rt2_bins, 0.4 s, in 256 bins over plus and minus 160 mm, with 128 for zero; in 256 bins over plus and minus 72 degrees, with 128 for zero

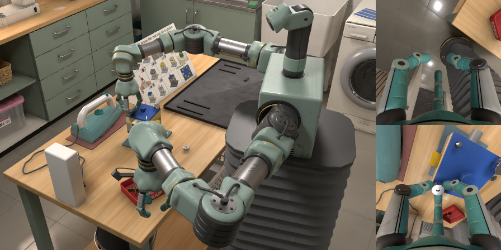R 635 -126 155, -1 0 -100, -96 29 1, 19, tips 0 -19 146, 15 10 146, -14 8 146. L 336 403 224, 0 0 -100, 71 -70 0, 37, tips 0 27 146, 23 -13 146, -23 -13 146. Base. Camera 15 1153 1060, 23 -79 -57, -96 -28 0

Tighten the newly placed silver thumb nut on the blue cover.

0 128 128 128 128 128 39 248 128 128 128 128 128 128 128 128 128 128 128 128 128 128 128 188 128 128 128 128 128 128 128 128 128 128 128 128
